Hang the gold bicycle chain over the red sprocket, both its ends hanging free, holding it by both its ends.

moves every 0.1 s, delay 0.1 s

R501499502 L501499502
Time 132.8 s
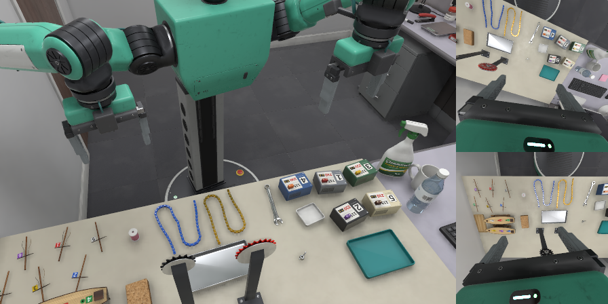C547 R445612353500600500590500544110e365577396 L560593370500600501590499544110e602553452

R500501502 L501501502
R500505502e501506499 L500506502e499508498
R500512501e502513499 L500513502e499515498
R501518501e502518499 L501519501e499521498
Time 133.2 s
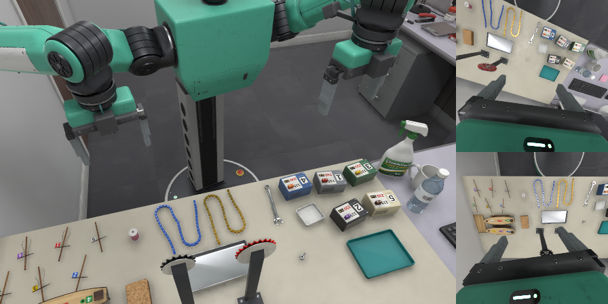C547 R445615353500600500590499544110e365580396 L560597370500600501590499544110e602556452

R501523501e501521498 L501523501e500524498
R501525502e501523498 L501525502e501525498
R500524502e501523499 L500523502e500524498
R500521502e501521499 L500521502e499523498
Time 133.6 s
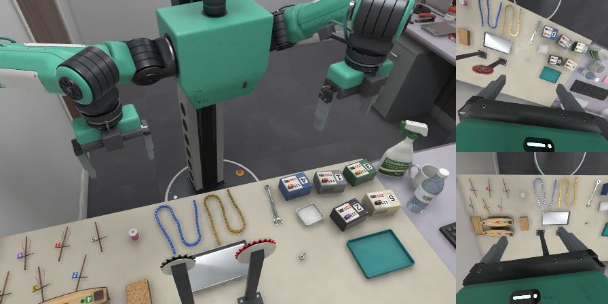C547 R445625353500600500590500544110e365590395 L560607370500600501590499544110e603566452

R500520502e502520499 L500520502e499522498
R501519502e502520498 L501520502e499522498
R501519502e502520498 L501520502e499522498
R501519502e502520499 L501520502e499522498
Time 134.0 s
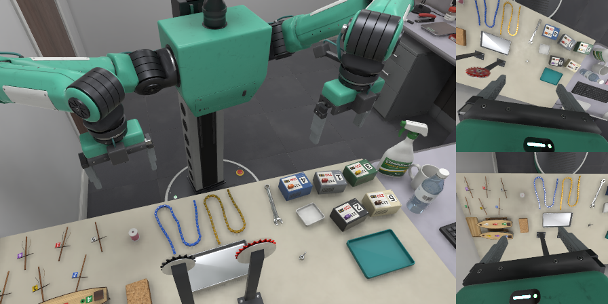C547 R445633353500600500590499544110e365597395 L560615370500600501590499544110e603572452

R500519502e502519499 L500519502e499522498
R500519502e502519499 L500518502e499522498
R500519501e502520499 L500519502e499522498
R501519501e502520499 L501520502e499522498
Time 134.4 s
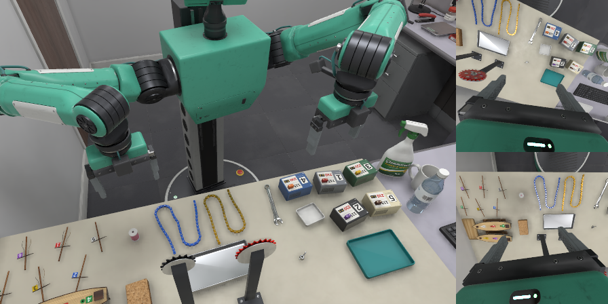C547 R445642353500600500590500544110e365605396 L560624370500600501590499544110e603581452

R501517501e502519499 L501518501e498522498
R501513502e502517499 L501513501e497519498
R500506502e502510499 L500507502e497512498
R500501502
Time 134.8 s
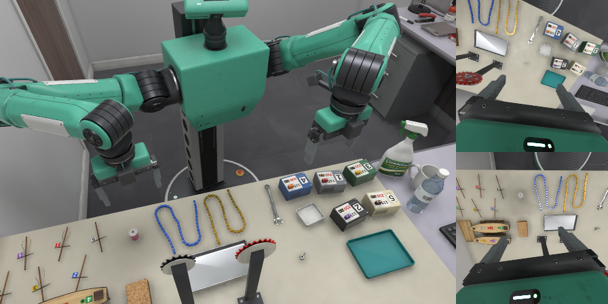C547 R445649353500600500590499544110e365615396 L560631370500600501590499544110e602591452

hold
hold
L501500501
hold
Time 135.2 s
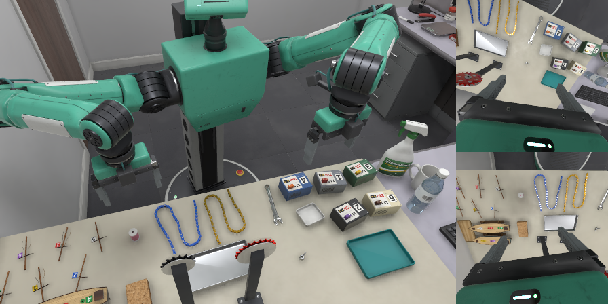C547 R445649353500600500590500544110e365615396 L560631370500600501590499544110e602590452

R502501502 L498502503
R505505503500500500491 L495506506500500500491
R510511504 L489514511499501500500
R516518506500501500491 L483523515499501500482
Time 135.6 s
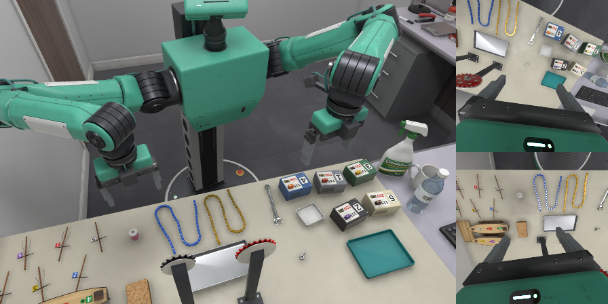C547 R447652353501600500590499544101e366615395 L558634372500600501590499544101e603591453

R521524508 L477530520500501500500
R524528508499501500491 L472535523500502500491e505505500
R526530509499501500500e515502484 L469538525e503504498
R526530509500501500491e517506481 L469539525500502501491e501505496
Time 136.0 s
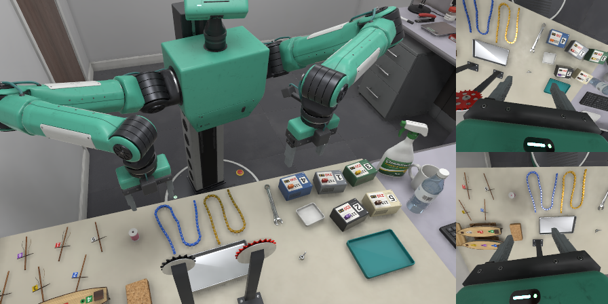C547 R457663356500600500591500542083e371614390 L546649381501600500591499542083e605592453

R526531509500501500500 L469539525500502501500
R526531509500502500491 L470540524500502501491
R526531509 L470540524
R526532509500501499490 L470540524499502500490e491506487
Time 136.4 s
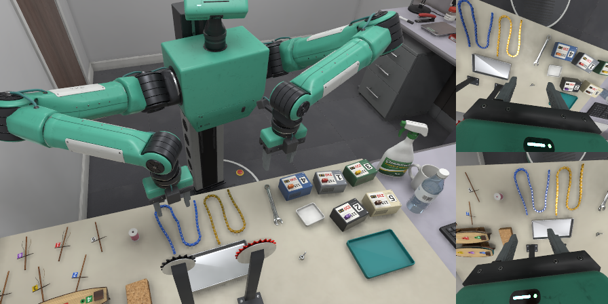C547 R468677359499600500592501540065e379615382 L533666391500600500592500540065e604595450

R525532509500501499500 L471541524499502500500e488505485
R524532508500502500491 L471541524500502500490e487508483
R525532508 L471541523500502501500e485511480
R525533508499501499491 L472542523500502501492e482511479
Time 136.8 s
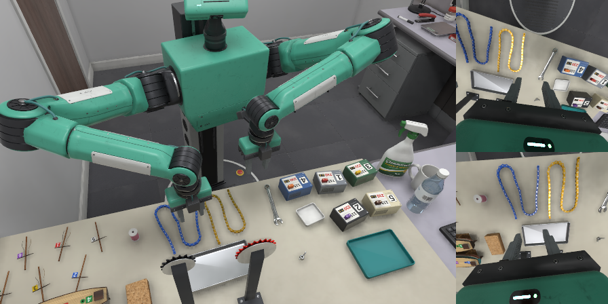C547 R478692362499600500592501538046e390615375 L521684401500600500593500537045e598598443

R524533509499501499500 L472542523e479511478
R523534509500501499496 L472542522500502500495e475514476
R521534507500501499500e528515483 L475544520e475517476
R519536506500501500500e524524483 L479546518500502500500e475520476
